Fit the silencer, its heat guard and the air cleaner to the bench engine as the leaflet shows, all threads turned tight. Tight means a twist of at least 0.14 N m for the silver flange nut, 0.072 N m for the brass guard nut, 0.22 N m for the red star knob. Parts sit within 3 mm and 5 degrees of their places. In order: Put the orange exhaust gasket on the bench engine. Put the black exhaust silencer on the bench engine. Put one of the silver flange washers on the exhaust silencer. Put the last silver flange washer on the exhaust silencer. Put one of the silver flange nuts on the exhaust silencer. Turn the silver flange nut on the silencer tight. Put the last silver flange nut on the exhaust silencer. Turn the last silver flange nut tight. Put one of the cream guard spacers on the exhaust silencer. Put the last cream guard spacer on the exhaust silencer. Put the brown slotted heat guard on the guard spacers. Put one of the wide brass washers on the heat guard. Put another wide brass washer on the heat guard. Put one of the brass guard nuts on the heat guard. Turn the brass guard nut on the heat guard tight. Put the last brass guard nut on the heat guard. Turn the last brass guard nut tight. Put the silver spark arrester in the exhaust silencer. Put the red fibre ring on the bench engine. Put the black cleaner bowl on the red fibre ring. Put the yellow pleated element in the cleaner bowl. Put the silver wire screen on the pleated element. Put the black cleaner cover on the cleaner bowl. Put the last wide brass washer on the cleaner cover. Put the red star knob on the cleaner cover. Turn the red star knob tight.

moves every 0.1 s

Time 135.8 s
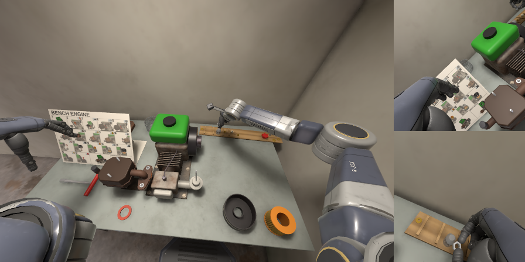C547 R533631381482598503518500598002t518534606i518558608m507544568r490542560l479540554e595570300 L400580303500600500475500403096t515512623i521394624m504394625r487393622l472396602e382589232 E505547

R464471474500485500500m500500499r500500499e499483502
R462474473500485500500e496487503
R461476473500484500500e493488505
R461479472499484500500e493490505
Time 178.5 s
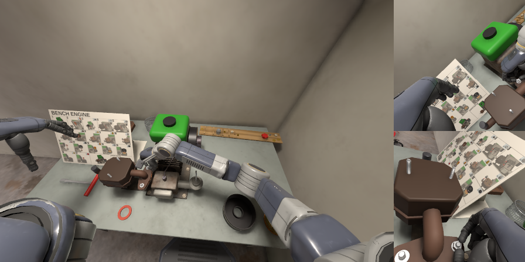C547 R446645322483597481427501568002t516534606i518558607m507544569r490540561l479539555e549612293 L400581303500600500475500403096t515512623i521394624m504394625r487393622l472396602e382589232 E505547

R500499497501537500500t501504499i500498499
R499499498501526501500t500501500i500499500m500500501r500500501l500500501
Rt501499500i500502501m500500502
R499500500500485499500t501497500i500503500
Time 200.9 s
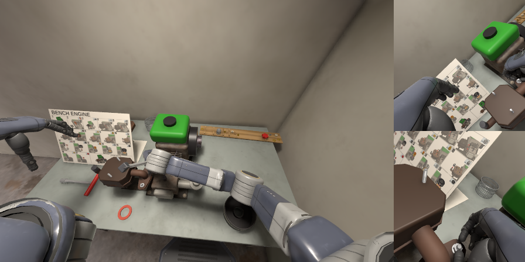C547 R446644322477597490462500592006t516532606i519561607m506543566r491540559l479540554e545615289 L400581303500600500475500403096t515512623i521394624m504394625r487393622l472396602e383589232 E505547

hold
Rt501500501m500500503r500500502l500500502
R501499499i499501501m500500505l500499504
Rm500500506r499501504
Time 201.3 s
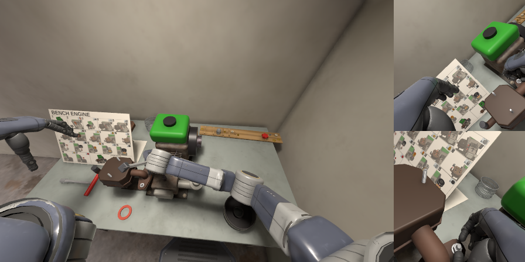C547 R446644322477597491462500592007t516531606i519562607m506543569r491540561l478539555e545615289 L400580303500600500475500403096t515512623i521394624m504394625r487393622l472396602e382589232 E505547

Rt501500500r499501504l500500504
Rl501500502
Rm500501502r500500502
R501499499500497500500i500501500r500500502
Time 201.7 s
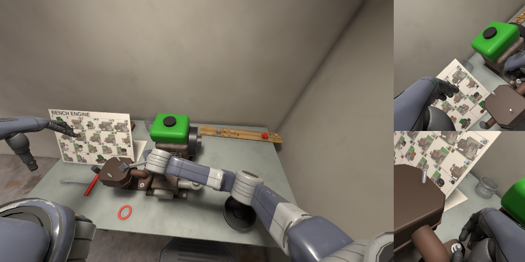C547 R446644322477597491462500592007t517531606i518563608m506543573r490541564l479539559e545615289 L400580303500600500475500403096t515512623i521394624m504394625r487393622l472396602e382589232 E505547

R500499499500482500500l500500501
R499499499500468500500
R500499500500463500500
R500499500500462500500
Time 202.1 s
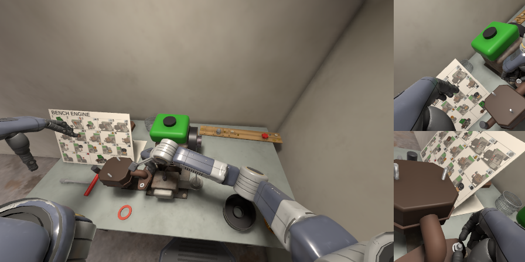C547 R446644321483597482429500570008t517531606i518564608m506544574r490541566l479539560e548612292 L400580303500600500475500403096t515512623i521394624m504394625r487393622l472396602e382589232 E505547

R500499500500462500500
R499499500500462500500
R499499499500462500500
R499499498500465501500t500505500i500495500
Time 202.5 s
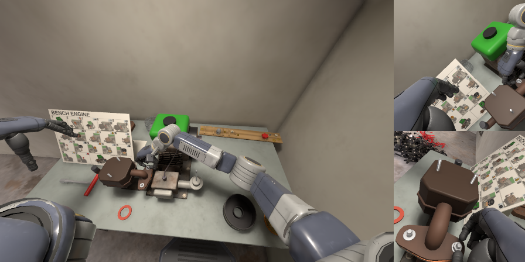C547 R446644321496597475402501520008t517531606i518564608m506544574r490541566l478539560e543604297 L400580303500600500475500403096t515512623i521394624m504394625r487393622l472396602e382589232 E505547

R500499498500479501500
R501499498500493501500i500495500
Rt500498500i501495500
R501499499i501495500
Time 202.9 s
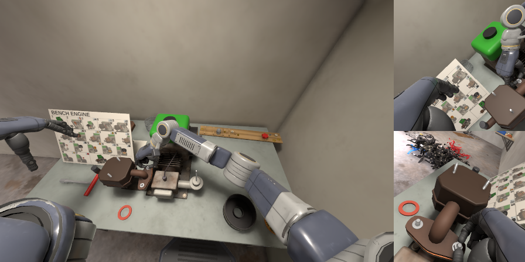C547 R446644321500597475400500501002t517534607i518559608m506544574r490541566l478539560e539602298 L400580303500600500475500403096t515512623i521394624m504394625r487393622l472396602e383589232 E505547

Rt501501498i501496498l500500499
R501500499500502500500t501503498i501496497m500500499r500500499l500500498
R502500499500506500500t501506497i501494496m500500498r500500498e506501501
R502499499500510500500m500500497r500500497l501501498
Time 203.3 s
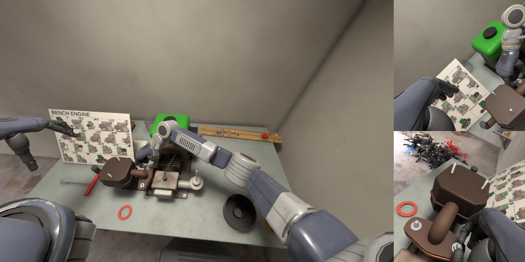C547 R446644321499597475400500505002t518534606i519558608m506544573r490541565l478539558e540602298 L400580303500600500475500403096t515512623i521394624m504394625r487393622l472396602e383589232 E505547

R502499499500512500500t501506498i501493497l501501498
R502499499500513500500t501507497i501492496m500500498
R502500499500513500500i501491495r500500499
R502500499500512500500
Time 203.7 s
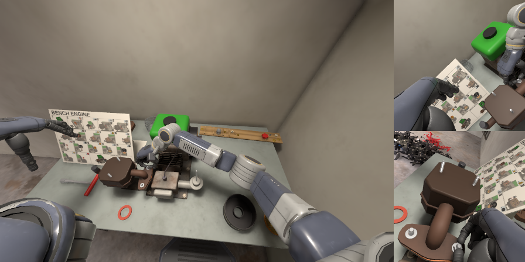C547 R446644321494597475403500524002t517534606i518558609m506544570r490541563l479540557e545605297 L400581303500600500475500403096t515512623i521394624m504394625r487393622l472396602e383589232 E505547

R502500499500512500500t501509496i502490494m500500499r500500499l500500499
R502500499500512500500
R502500499500513500500
R502500499500513500500t502510495i503488493m500500499r500501499
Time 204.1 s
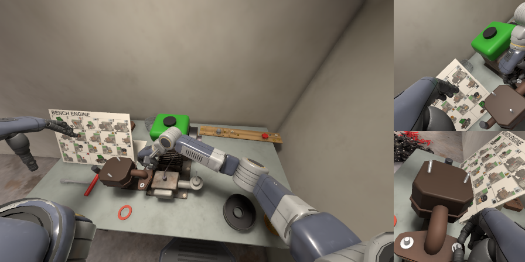C547 R446644321489597477409500542002t517534606i518558609m506544570r490540562l479540556e548608296 L400581303500600500475500403096t515512623i521394624m504394625r487393622l472396602e383589232 E505547

R501500499500512500500
R501500498500512500500t501512494i501487492m500500499
R501500498501512500500t502514493i497488492r500500499l500500499e503502499
R500500498500512500500
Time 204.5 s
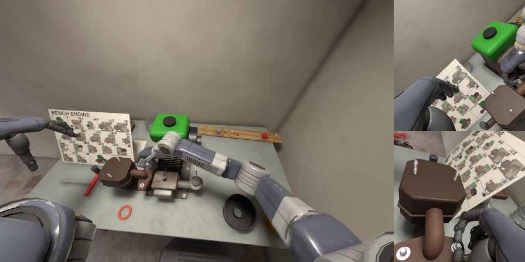C547 R446644321485597479419500558001t516534606i524556608m506544569r490541561l478540555e549610295 L400580303500600500475500403096t515512623i521394624m504394625r487393622l472396602e382589232 E505547

R501500499500512500500i497487491m500500499
R502500500500511500500t503511495i501489494
R502501500500507500500t501503499i502495498m500499500
Rt500499500i502500500m500500501
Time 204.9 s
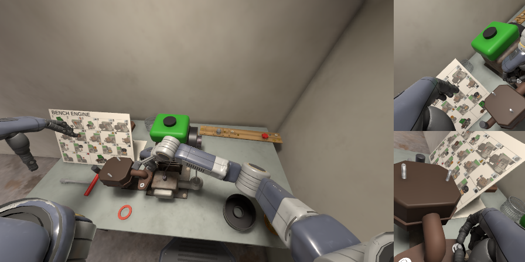C547 R446644321482597481428500569002t516534607i520557609m506544568r490541561l478540555e550611294 L400580303500600500475500403096t515512623i521394624m504394625r487393622l472396602e383589232 E505547

Rt500498500i501502500
Rt500496500i501504500
Rt500495502i501505500
Rt500497500i500505500m500500501r500500501l500500501
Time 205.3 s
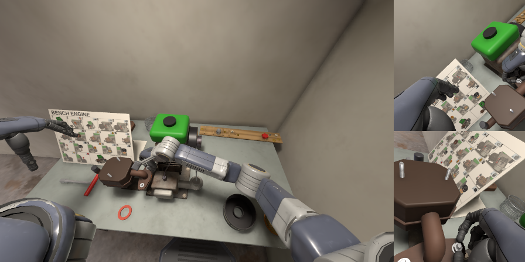C547 R446644321482597482428500570007t516530607i522561609m506544569r490541561l478540555e549611293 L400580303500600500475500403096t515512623i521394624m504394625r487393622l472396602e382589232 E505547

Rt501500499i498503499m500500503r500500502l501499502
Rm500500504r500499503l501499504
Rr500499503l501499503
Rt501501500i498500500m500500502r500500502
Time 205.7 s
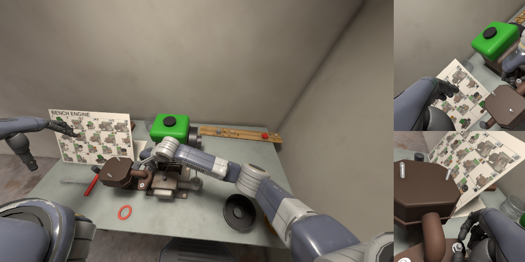C547 R446644321482597482428500570009t517530606i520563608m506544573r490540564l479539558e549611293 L400580303500600500475500403096t515512623i521394624m504394625r487393622l472396602e382589232 E505547

Ri498500500r500500502l500500501
Rm500500501r500500502
R501499499500497500500
R501499499500485499500
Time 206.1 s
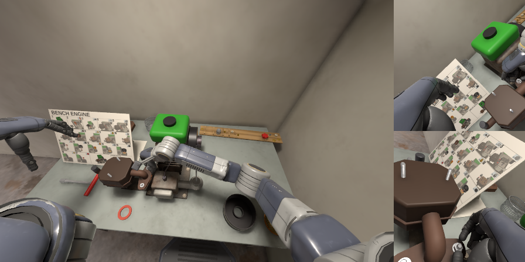C547 R446644321482597481427500568008t517531606i518563608m506544574r490540566l479539559e549611294 L400580303500600500475500403096t515512623i521394624m504394625r487393622l472396602e382589232 E505547

R500499500501476500500t500505500i500495500
R500499500500484501500
R500499499500495501500i501495500
Rt500498500i501495500
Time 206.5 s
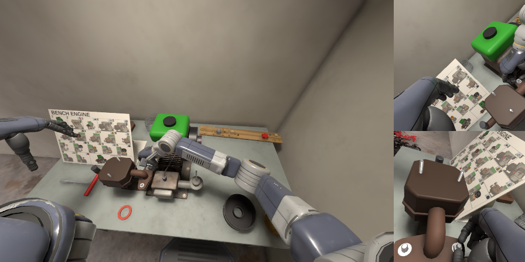C547 R446644321487597478413500550003t517534607i518559608m506544574r490540566l479539559e549608295 L400580303500600500475500403096t515512623i521394624m504394625r487393622l472396602e382589232 E505547

Ri501495500
R501500499i500495500
Rt501503498i501496497r500500499
Rt501505498m500500499r500500498l500501499
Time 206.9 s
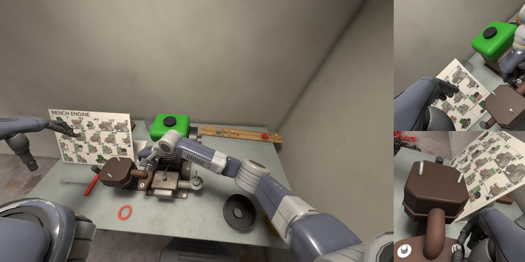C547 R446644321487597478414499550003t517532606i519556609m506544574r490540566l479539559e549608295 L400581303500600500475500403096t515512623i521394624m504394625r487393622l472396602e383589232 E505547

Rt501506498i501495497m500500498l500501498
Rt500506498i501493497m500500497r500501498
R501500499500501499500i501492496r500501498
R501500499500506499500t500506497m500500498l501500499
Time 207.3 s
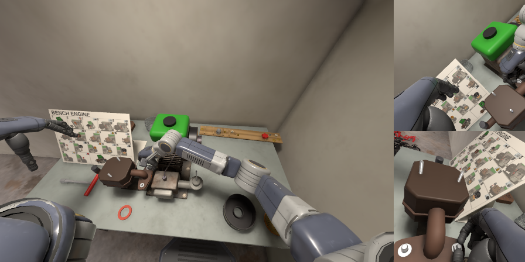C547 R446644321487597478414500551002t518534606i519557609m506544571r490541563l478540557e549608296 L400580303500600500475500403096t515512623i521394624m504394625r487393622l472396602e383589232 E505547

R502500499500510500500t500507496i501491495
R502500499500512500500
R502501499500512500500t502508496i502490494m500500499r500500499l500500499
R502501499500512500500
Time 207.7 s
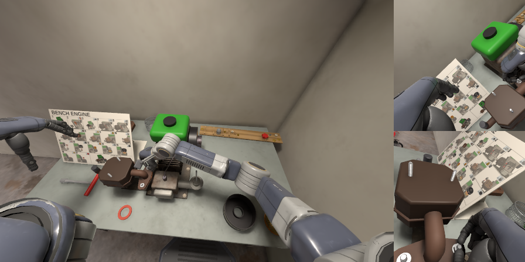C547 R446644321484597480423500564002t516534606i518557609m507544570r490541562l479540556e549610294 L400580303500600500475500403096t515512623i521394624m504394625r487393622l472396602e383589232 E505547

R502501499500513500500t503509495i502488493e500502498
R502501499500513500500
R502501499500513500500t503511494i502487492m500500499r500500499
R502501499500513500500
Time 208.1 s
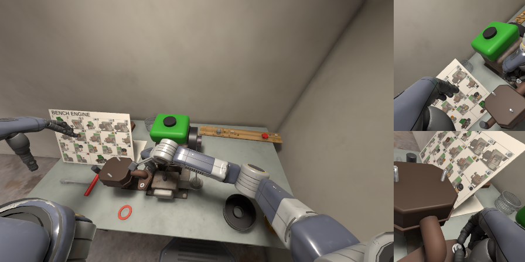C547 R446644321480597484437500577002t515534606i518558609m507544569r490541562l479540556e549612293 L400581303500600500475500403096t515512623i521394624m504394625r487393622l472396602e383589232 E505547

R502501499500513500500t504512494i503486491l500500499
R501501499500513500500
R501501499500513500500t505513493i502484490m500500499
R502501500500513500500
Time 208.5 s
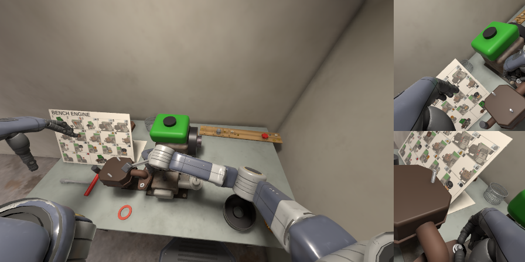C547 R446644321477597488452500588002t515533607i518558609m507544568r490541561l478540555e547613291 L400581303500600500475500403096t515512623i521394624m504394625r487393622l472396602e383589232 E505547

R503501500500512500500t504511495i503488493
R503501500500508500500t501503498i500496498
Rt499499500i499501500m500500501
Rt498498500i497503500
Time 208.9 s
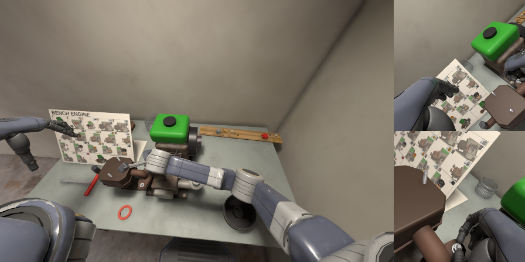C547 R446644321476597491462500593003t516533607i519558609m507544568r490541561l478540555e545614290 L400581303500600500475500403096t515512623i521394624m504394625r487393622l472396602e382589232 E505547

Rt499496501i499504500
Rt500495500i499505500
Rt501499499i499505499m500500502r500500502l500500502
Rt502501499i500503499m500500504
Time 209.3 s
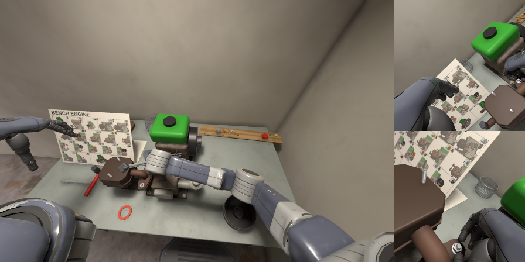C547 R446644322476597491462500593010t515529607i518563609m507544569r490541561l478540555e545614290 L400581303500600500475500403096t515512623i521394624m504394625r487393622l472396602e382589232 E505547

Ri500501499m500500504l500500503
Rt502501500m500500503r500500502
Rm500500502
Rr500500502l501500501
Rr500500502
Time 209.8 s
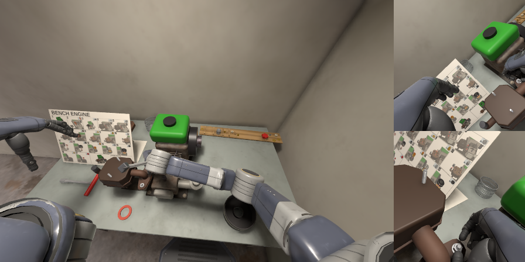C547 R446644322476597491462500593008t517530606i518564608m507544574r490541564l478540558e545614290 L400581303500600500475500403096t515512623i521394624m504394625r487393622l472396602e383589232 E505547

R500499499500497500500l500500501
R500500499500484500500
R500500500500472500500e513492510
R501499501500468500500
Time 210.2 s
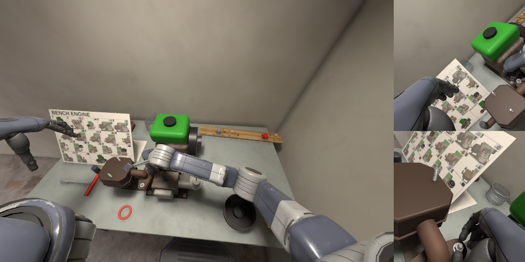C547 R446645321479597485442500582008t517531606i518564608m507544574r490541566l478540559e548612292 L400581303500600500475500403096t515512623i521394624m504394625r487393622l472396602e383589232 E505547

R501499500500471500500t500505500i500495500
R500499500500483500500
R500499499500494500500t500504500i501495500
Rt500498500i501494500
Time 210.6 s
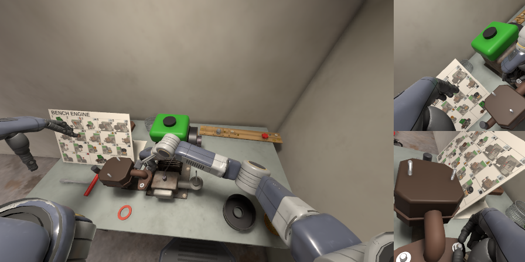C547 R446644321485597480422501562003t517533607i518560608m507544574r490541566l478540559e549609295 L400580303500600500475500403096t515512623i521394624m504394625r487393622l472396602e382589232 E505547

Ri501494500
Ri500497500
R501500499500501500500t501503498i501497497m500500499r500500499
R502500498500506500500t501506498i501496497l501500499
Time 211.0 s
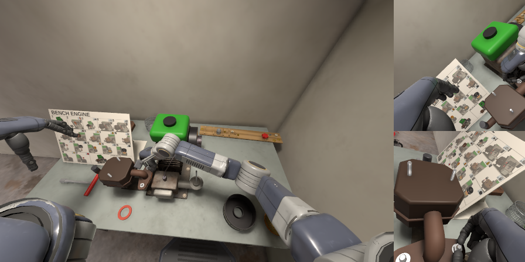C547 R446644321484597480422501563003t517532606i519556608m507544574r490541566l478540559e549609295 L400581303500600500475500403096t515512623i521394624m504394625r487393622l472396602e383589232 E505547

R502499498501511500500m500500498r500500498
R501499498501513500500i500494497l501500498
R501500499500514500500m500500498
R501500499500513501500t501505498i501493496r500500499
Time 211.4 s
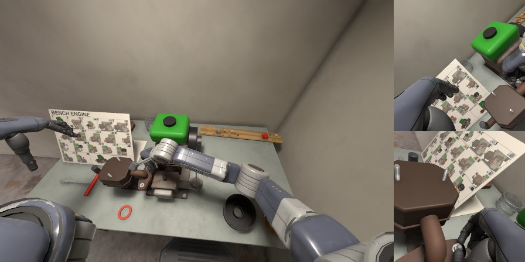C547 R446644321481597484435500576002t517533606i518557609m507544572r491541564l479540558e548611293 L400580303500600500475500403096t515512623i521394624m504394625r487393622l472396602e382589232 E505547

R502500499500513500500
R502500499500514500500t502506497i502491495m500500499r499500499l500500499
R501500498500513500500t502507496r499500499e494500498
R501501498500513500500t502508496i502490494m500500499l500500499
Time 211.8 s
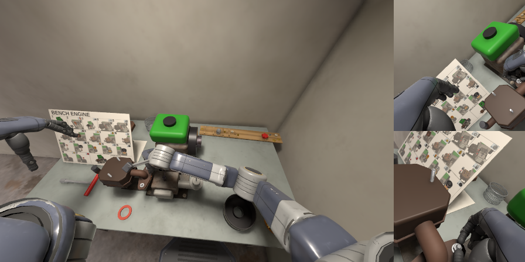C547 R446644321478597488452500588002t516533607i519558609m507544570r490541563l479540557e547613291 L400581303500600500475500403096t515512623i521394624m504394625r487393622l472396602e382589232 E505547

R501500498500512500500t501506497i501492496
R500500499500507500500t501502499i500498499
Rt501499500i500501500m500500501l500500501
R500501499t501497500i500503500r500500501
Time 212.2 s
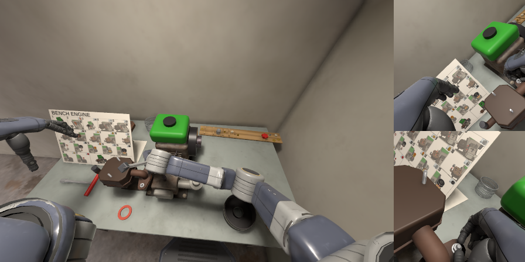C547 R446644322476597490462500593003t516533607i519558609m507544570r490540562l479540556e545613291 L400581303500600500475500403096t515512623i521394624m504394625r487393622l472396602e382589232 E505547

Rt501496500i500504500
Rt500495501i499504500
Rt500498500i499504500m500500501
Rt500501499i499503499m500500502r500500502l501500501
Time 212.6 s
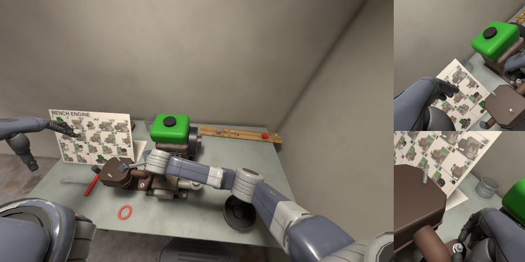C547 R446645321476597490462500592009t517529607i518562609m507544571r490540563l478540557e545613291 L400581303500600500475500403096t515512623i521394624m504394625r487393622l472396602e383589232 E505547

Rt501502499i500501499m500500502
Rm500500502r500500502l500500501
Rl500500501
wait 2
R501484499500501499500
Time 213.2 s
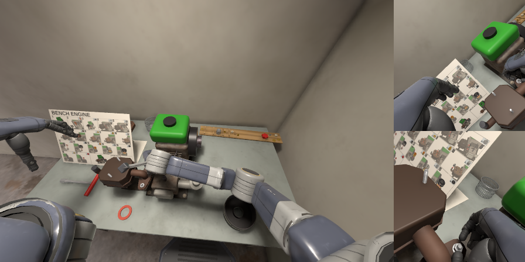C547 R446644321477597490462500593009t518530606i518564608m507544574r490540566l478540559e545613291 L400581303500600500475500403096t515512623i521394624m504394625r487393622l472396602e383589232 E505547

R503469499
R507458498501503498500e494483513
R513453497501504497500e494479515
R521452496502505496500e496480514
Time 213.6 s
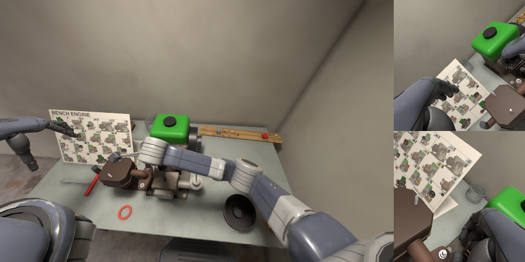C547 R450625321480598493467500594009t518530606i518564608m507544574r490540566l478540559e543607296 L400581303500600500475500403096t515512623i521394624m504394625r487393622l472396602e383589232 E505547

R528455496502506495500e499482513
R534459496501507495500e503483512
R538463496501507494500
R542468495501507494500
